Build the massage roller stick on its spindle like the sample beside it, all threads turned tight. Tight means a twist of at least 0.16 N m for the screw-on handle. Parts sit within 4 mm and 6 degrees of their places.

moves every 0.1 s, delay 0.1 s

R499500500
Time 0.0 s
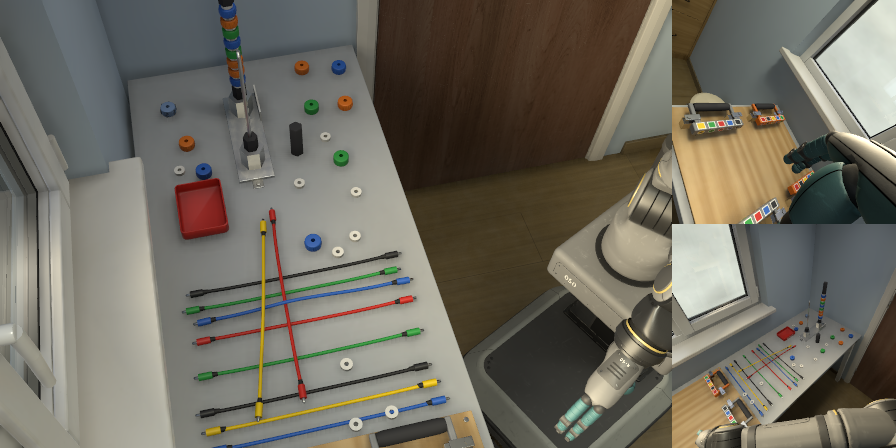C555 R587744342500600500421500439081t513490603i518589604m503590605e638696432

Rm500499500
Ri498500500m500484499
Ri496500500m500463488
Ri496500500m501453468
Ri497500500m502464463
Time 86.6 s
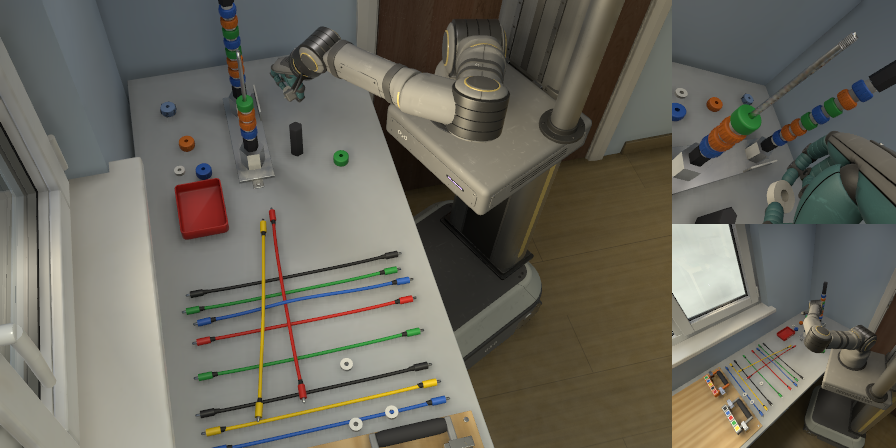C555 R477775522507600506430501572010t515523590i515554591m506537554e556717455

R471438505500487500500
R465444502500487500500
R460454499500488500500
R463479496500490500500
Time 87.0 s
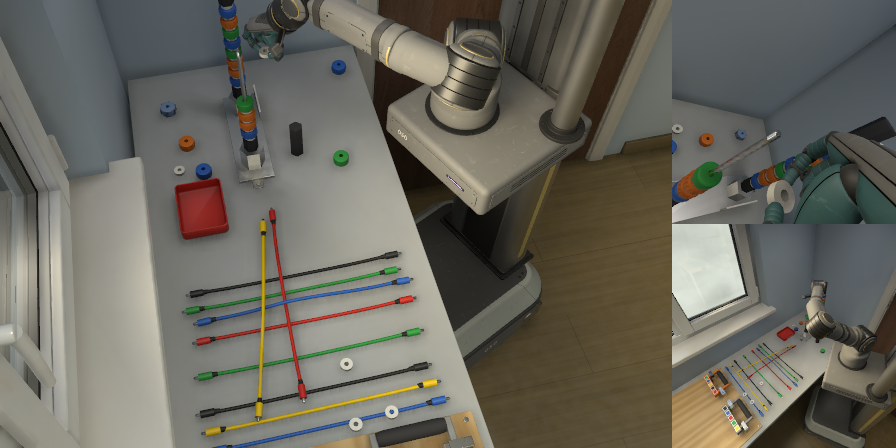C555 R466752524506600507419500558010t515523590i515554591m506538553e550707462

R472502494500494500500
R484511495500497501500
hold
hold
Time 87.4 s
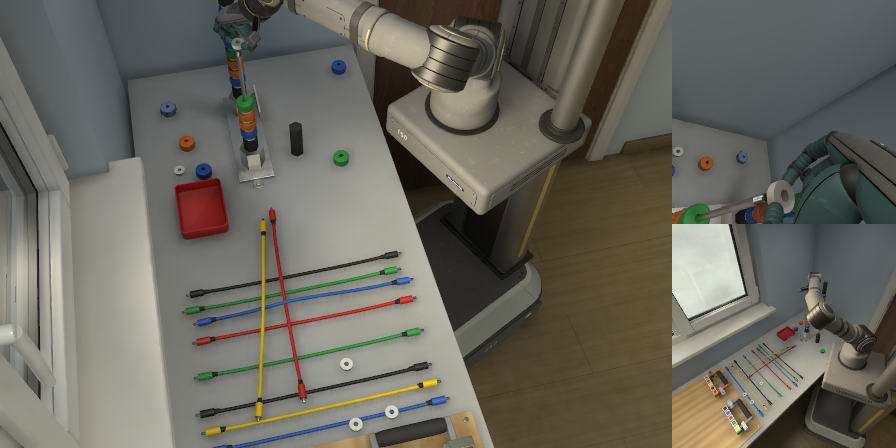C555 R455749523505600508414501551010t515523590i515554591m506538553e543704467

hold
R500500499
R500501499
R500502499
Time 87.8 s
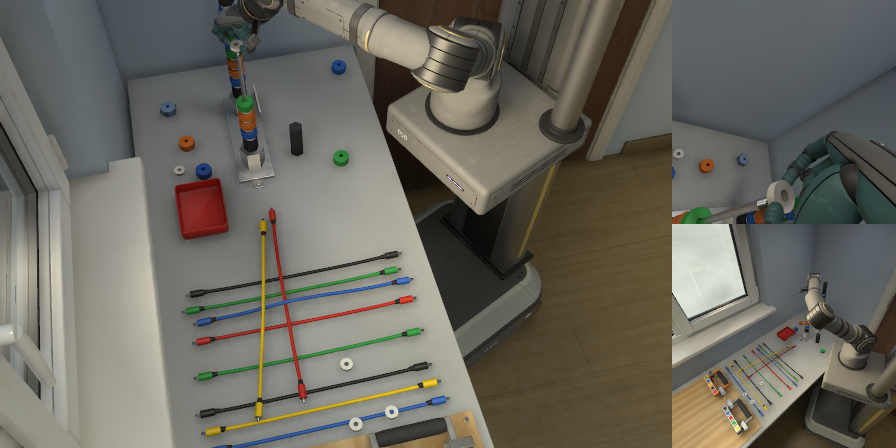C555 R455749522504600507414500550010t515523590i515554591m506538553e543704467

R500504500
R500505500
R499505500
R499506500
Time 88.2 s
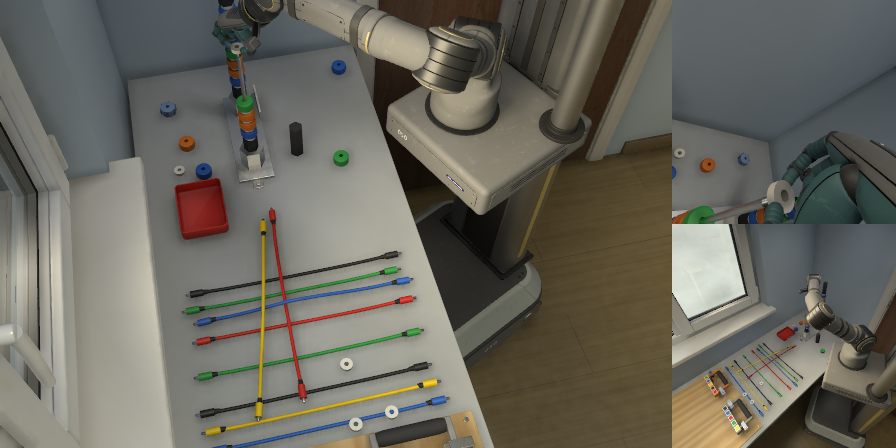C555 R455751522504600507414500550010t515523590i515554591m506538553e543704466

R500508501
R500510501
R500510500499500500500
R499507500491500505500e502491507
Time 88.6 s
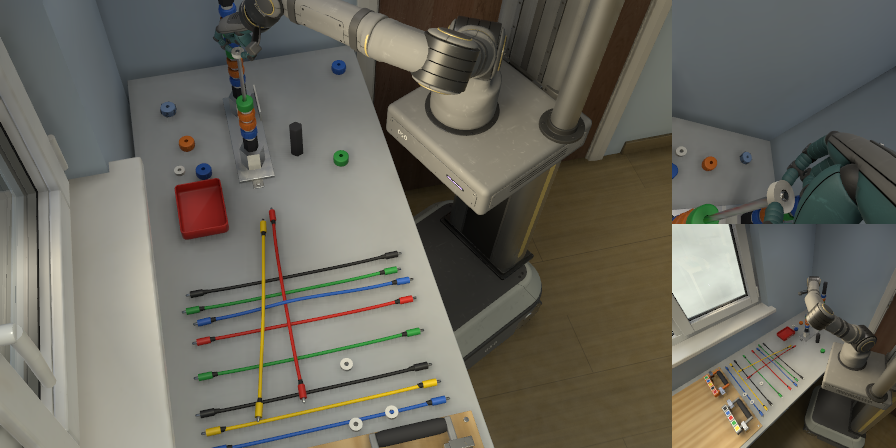C555 R455754522504600507414500550010t515523590i515554591m506538553e543705466

R500503501482500511500
R500502502476500514500
R501500502474500515500
R500500501474500515500
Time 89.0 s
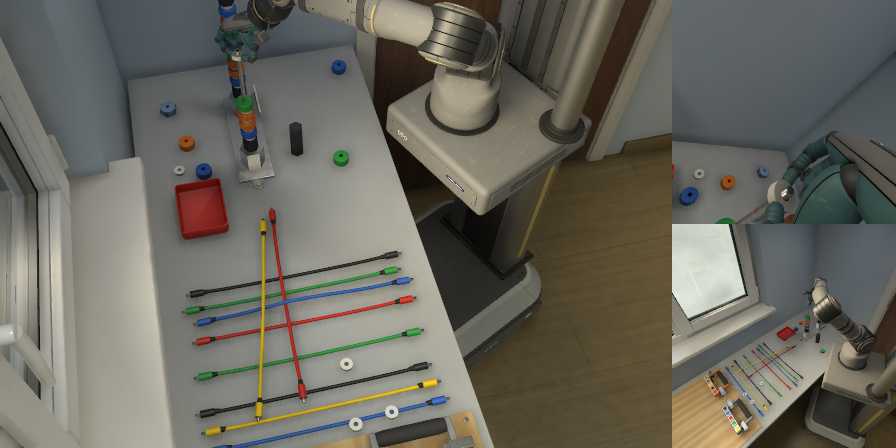C555 R454755522493599489414500550010t515524590i515554591m506538553e545697472

R500501501476500514500e509468545
R500503501
R500507500496500502500
R499519499
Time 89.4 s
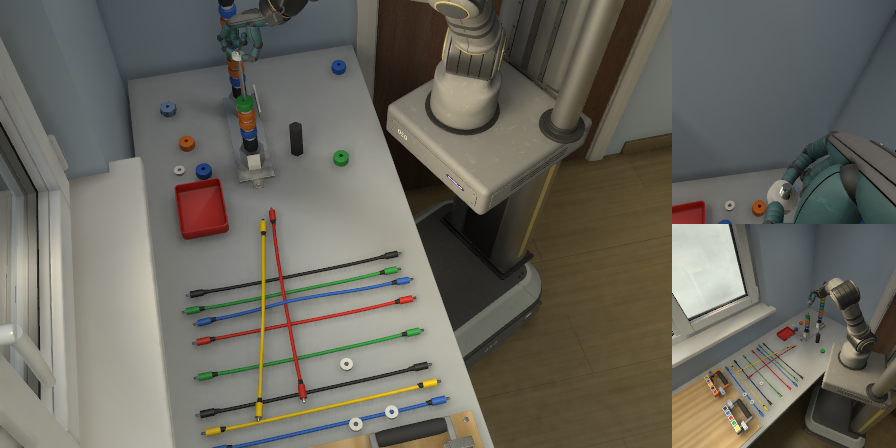C555 R454756521477589461414500550010t515524590i515554591m506538553e548685487

R499533499
R499547500e476506504
R499556500e467517494
R499553501e465523487
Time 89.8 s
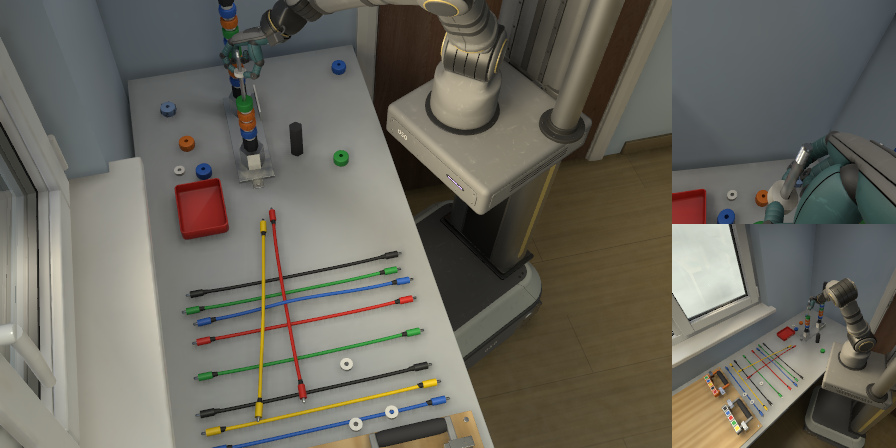C555 R454769521478590462413500550010t515524590i515554591m506538553e544686489

R500543501t500503499i501496498
R500526501t500501500i500498500
R500514500t500499500i500501500
R500506500t500498500
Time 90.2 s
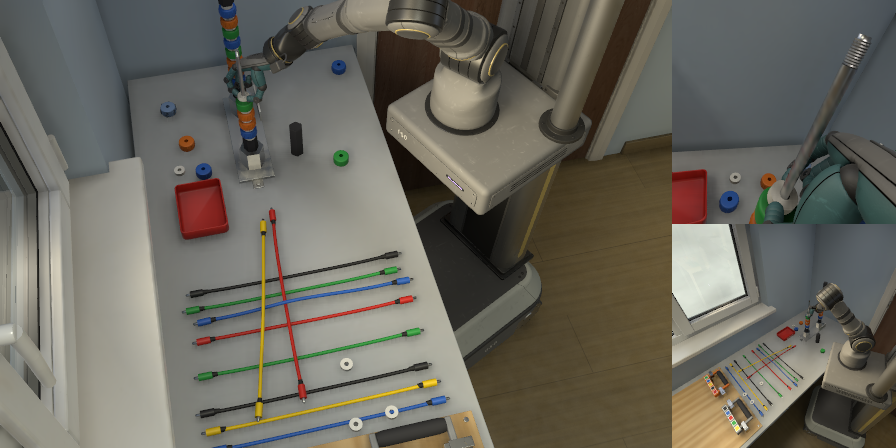C555 R454783521478590462413500550010t515523590i515554591m506538553e533694485

Rt500498500i500502500
Rt500497500i500502500
Rt499494501i499506500m500500501
Rt498492500i498509500m500499505
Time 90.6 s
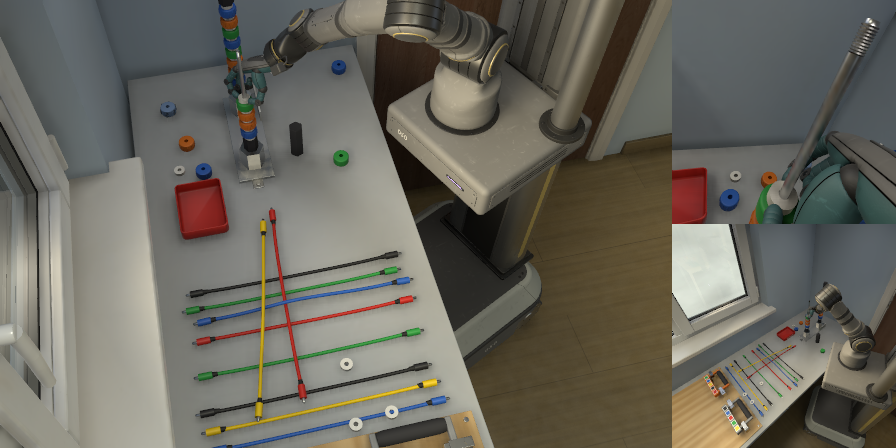C555 R454784521478590462414500550014t515521590i515557591m506538553e532695485

Rt498492500i498509500m500498506
Ri499504500m500499506
Ri500499500m500500505
Rt500498500i500498500
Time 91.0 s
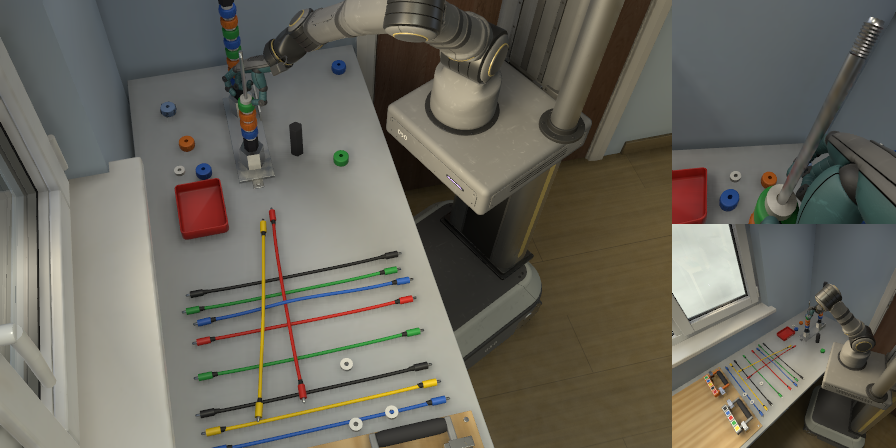C555 R454784521478590462414500550025t513513590i513565591m506536559e532695485

Rt501501500m500500502
Rt501503500
Rm500500501
Rt500502500
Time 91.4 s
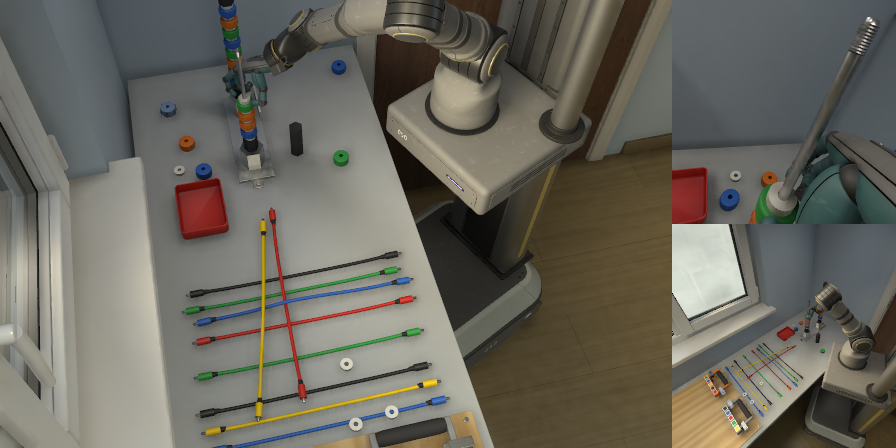C555 R454784521478590462414500550024t514514590i513563591m505536562e531695485

R502498504501500500500t499496500i499505500
R508496511
R518491514502497499500
R527486510505493497500
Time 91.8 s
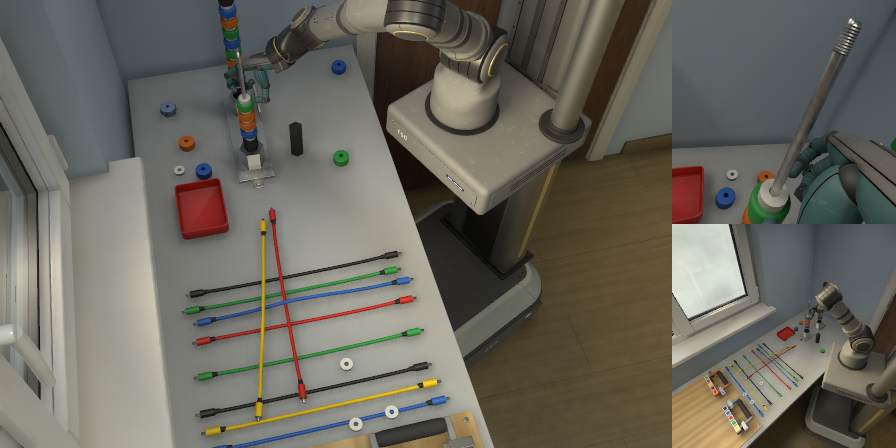C555 R456784524478590463413500550028t513511591i513567591m505536562e532695485

R533483498508489496500
R536483486511486494500e545479501
R528488473514485494500
R513496461517484493500
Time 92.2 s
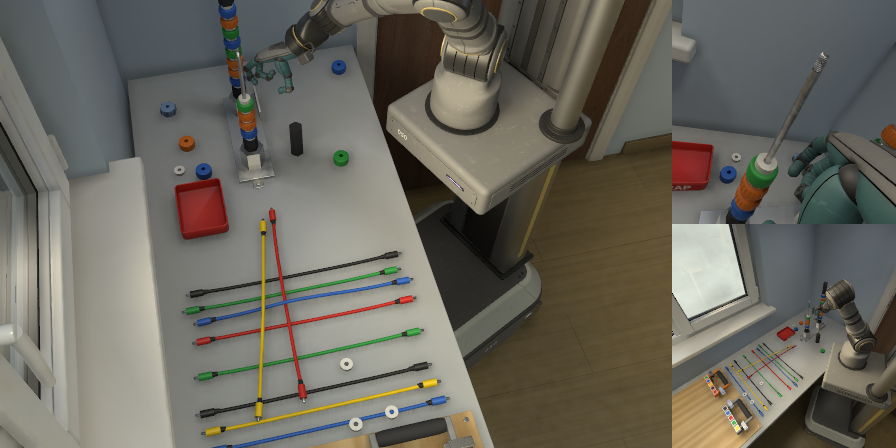C555 R469778522488595471407500537029t513510591i513568591m505536562e543687487

R492507454518485494500
R473517454517489496500
R460527461515493497500
R454533468514496497500e468543465
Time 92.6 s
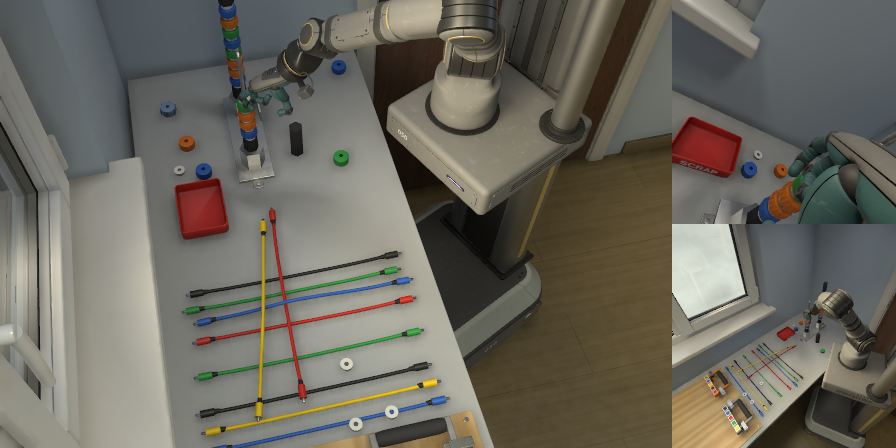C555 R465781507498600492402500521029t513510591i513568591m505536562e550690478

R451538477513497497500e463552468
R451541486513499498500e462558474
R453544498513500498500e462561483
R456547509514501498500e464563490
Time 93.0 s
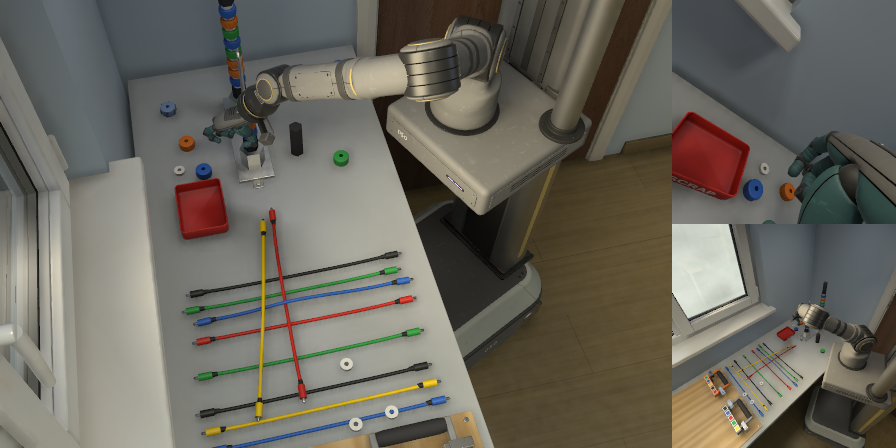C555 R447795500502600509402500517029t513510591i513568591m505536562e538709466

R461548518514502498500e466564498
R465548525513502498500e469562506
R472544528511502499500e474556511
R480539527509502499500
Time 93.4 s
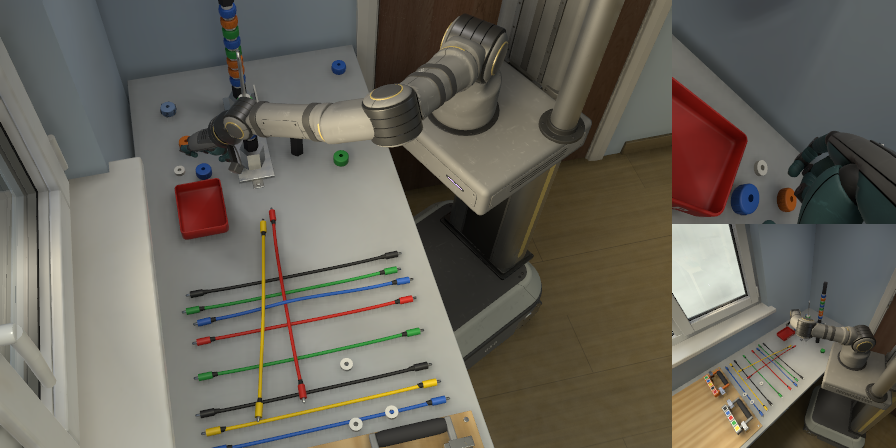C555 R433813507506596527402501520029t513510591i513568591m505536562e525733464

R488528521506501499500
R494514511503501500500
R498504504
hold
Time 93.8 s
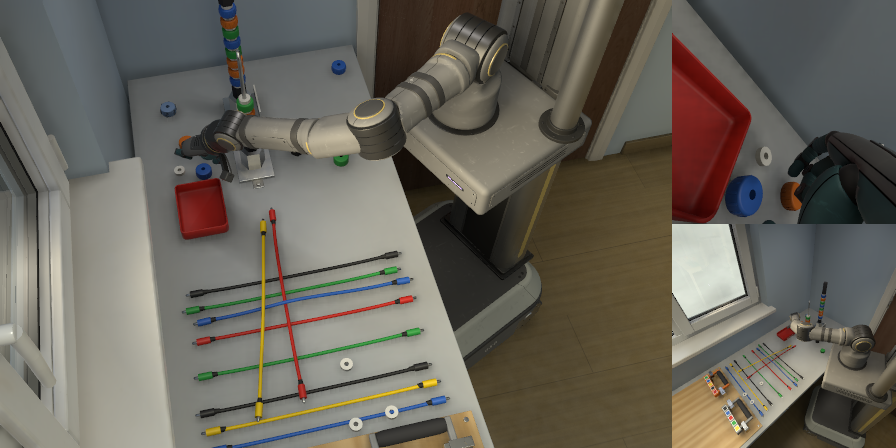C555 R429822514508594534402500521029t513510591i513568591m505536562e519746469

hold
hold
hold
R500499500
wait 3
R498510503
R496520505
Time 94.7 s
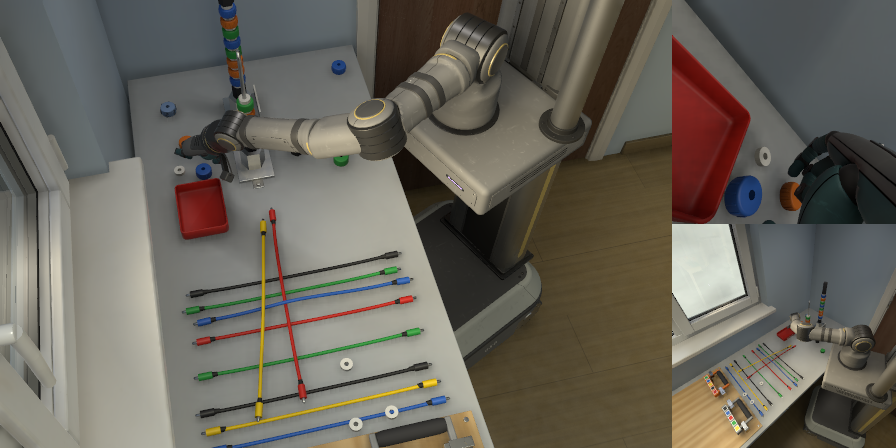C555 R429822514507594534402500521029t513510591i513568591m505536562e519746468

R496525505
R497522503t500502500i500497500
R499516502t501505500i501495500
R499511501
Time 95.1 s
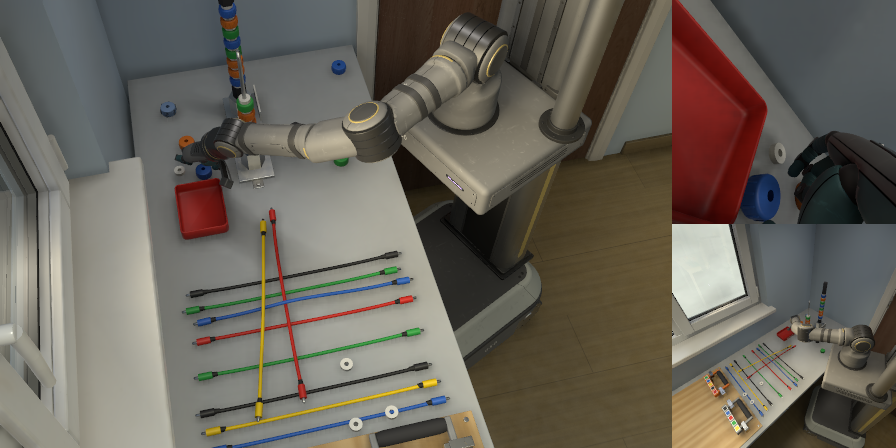C555 R428830515507594534402500521029t513511591i513568591m505536562e517751471

R500506501t501504500i501495500
Rt500503500i500495500
Ri500495500
Rt500502500i501495500
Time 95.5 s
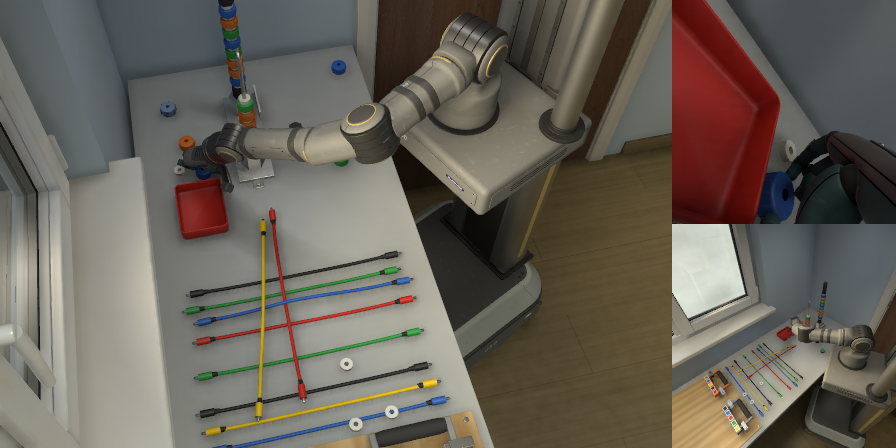C555 R428833515507594534402500521021t514516591i514561591m505536562e516753472

Rt499498500i500499500
R500497500t500501499i501498499m500500498
R501487500500501500500t500504499i500496498m500500497
R503474500500502500500
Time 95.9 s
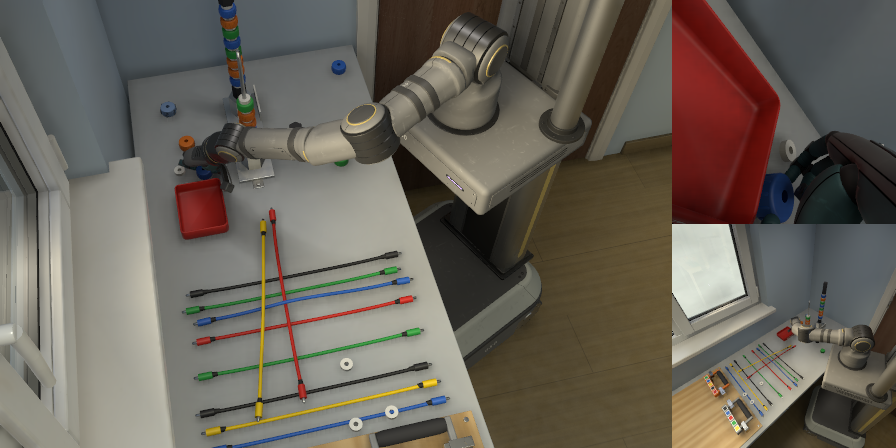C555 R428832515507594534402500521020t513515591i514559592m505536562e517753472

R507456500500504500500t501506499i501494499m500500497
R510442500501506500500m500500497
R512434499500507500500e518469483
R513432499500508499500i501493498m500500497e519473485
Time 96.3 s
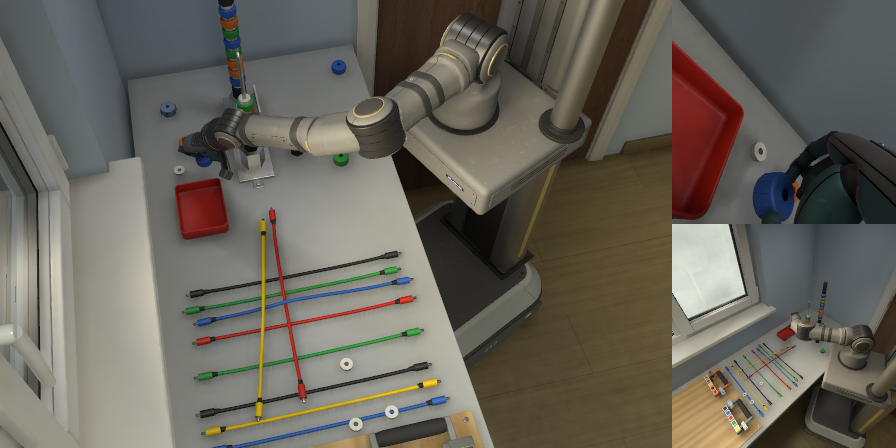C555 R430818515508594533403499526018t514517591i514559592m506537558e519744468

R513431499500508499500e518474488
R514430500501507499500e517472491
R514430500501506500500m500500498e516473493
R514431500500505500500e516475495
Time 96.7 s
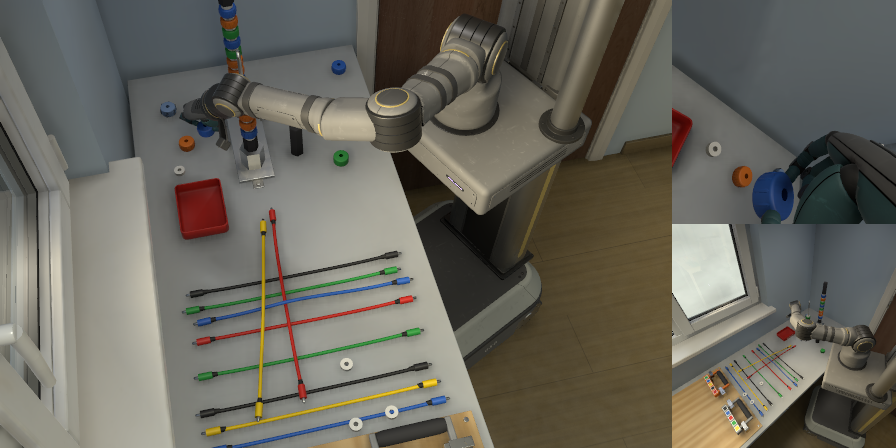C555 R435793515512594532406500534017t515518591i514559592m506537555e526733463

R514432499500505500500
R514432500500504499500m500501499
R516432501
R519434505500502499500e512476503
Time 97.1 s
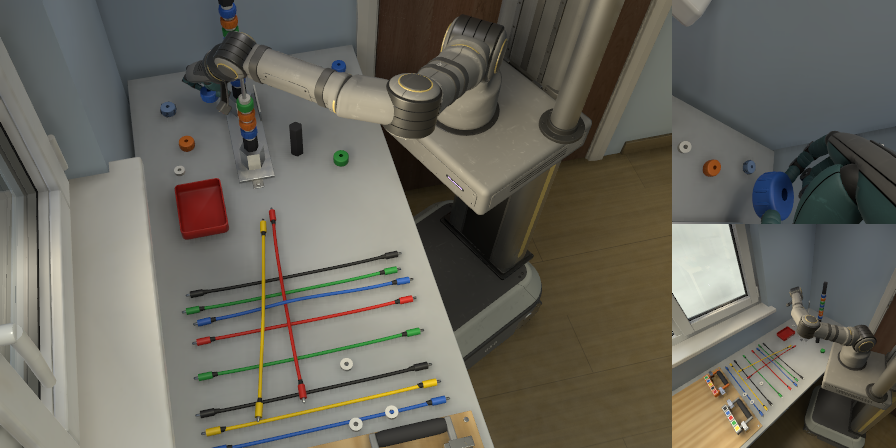C555 R441767514513594532408500540017t515518591i514559592m506537554e532723462

R525442514500504500500
R530454522500506500500
R527480522501506500500
R519504517501505499500
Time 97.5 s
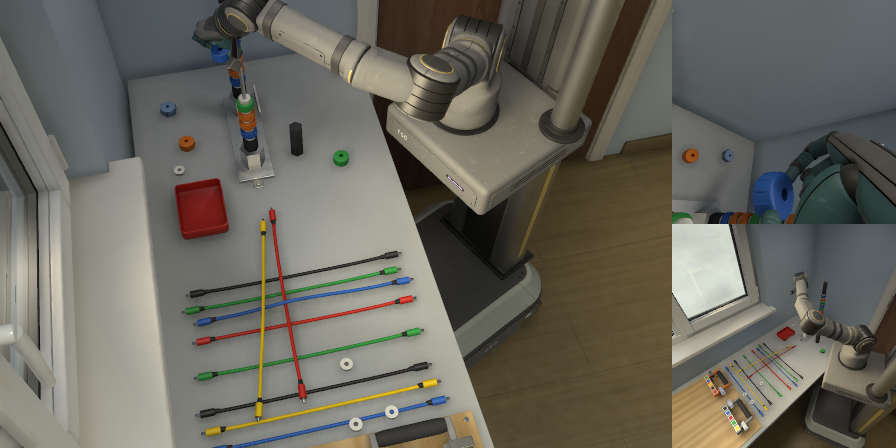C555 R450745518515594531410500544018t515518591i514559592m506538553e537714463

R509512509501504499500
R503507504
hold
hold
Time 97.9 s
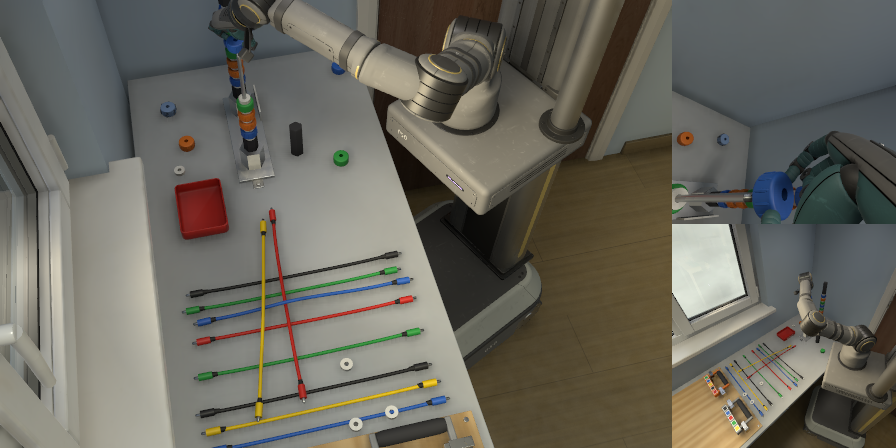C555 R455746523517594531413500549018t515518591i514559592m506538553e539714462

hold
hold
hold
R499501500
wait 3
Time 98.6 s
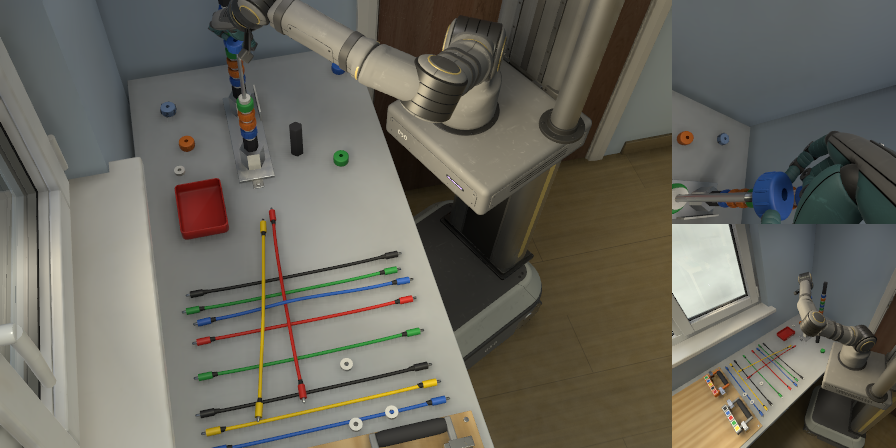C555 R455746523517594531413500549018t515518591i514559592m506538553e539714462

R500501501
R500502501
R500504501
R500506501
R500507500
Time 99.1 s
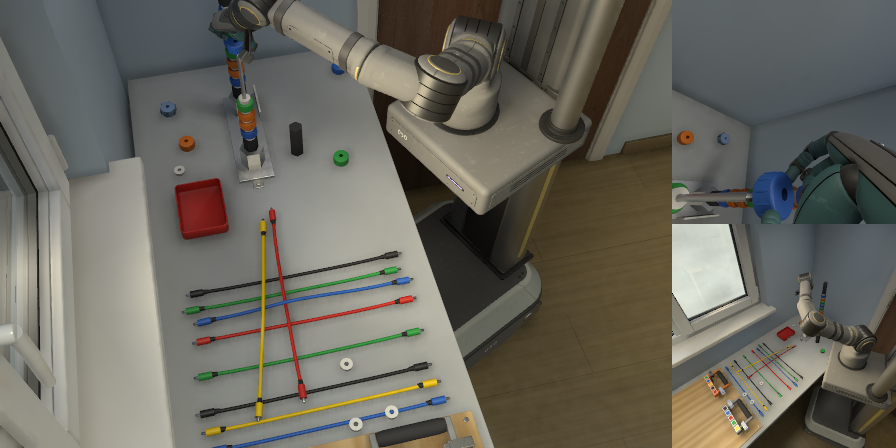C555 R455747523517594531413500549018t515518591i514559592m506538553e539715462

R500509500
R499512500
R499515501499500501500
R500511501492500504500e502495502
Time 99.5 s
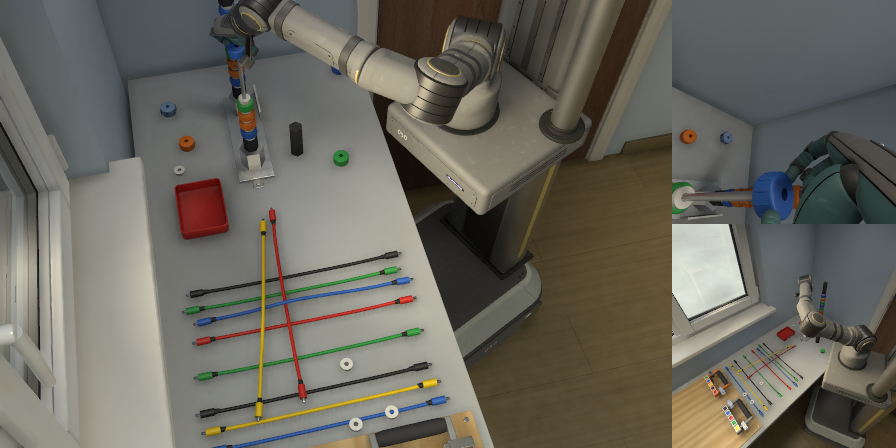C555 R455750523517594531413500549018t515518591i514559592m506538553e539715461

R500505501484500509500e505482507
R500501501478500512500
R500500501477500513500
R501500501477500513500
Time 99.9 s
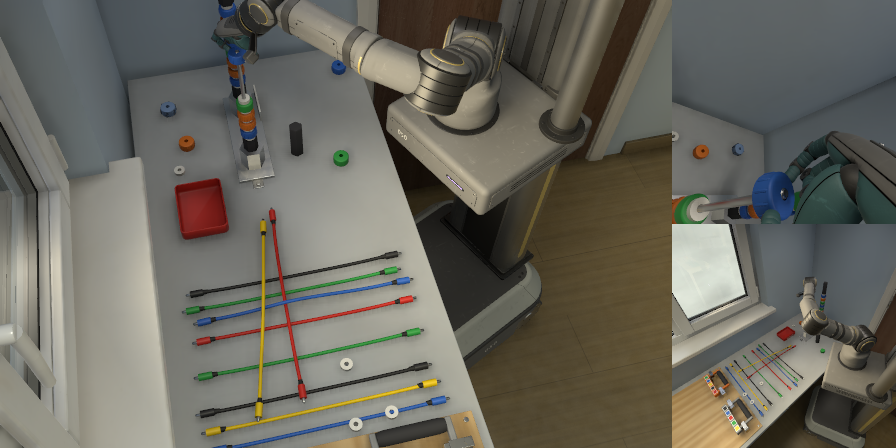C555 R455754523508599515413500549018t515518591i514559592m506538553e541710463

R500500501477500513500
R500500502477500512500e508468527
R500500502477500512500
R500500501477500513500
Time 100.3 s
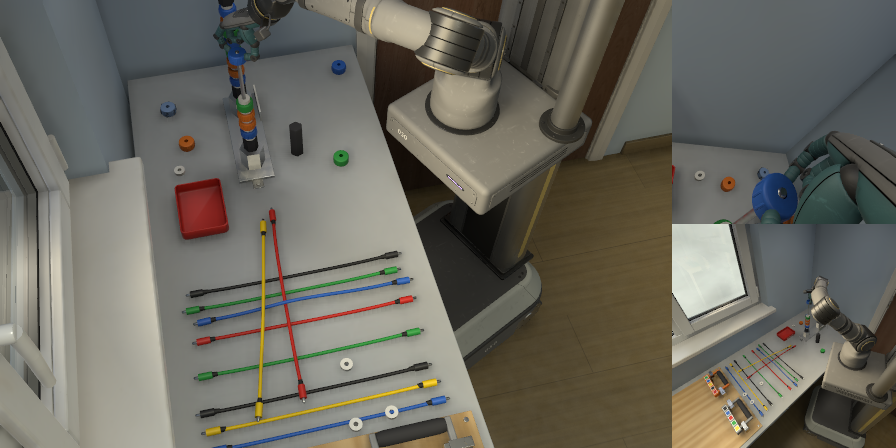C555 R454754522491598485413500549018t515518591i514559592m506538553e544697472

R500500501479500512500
R500502501
R500506500497500501500
R499517499
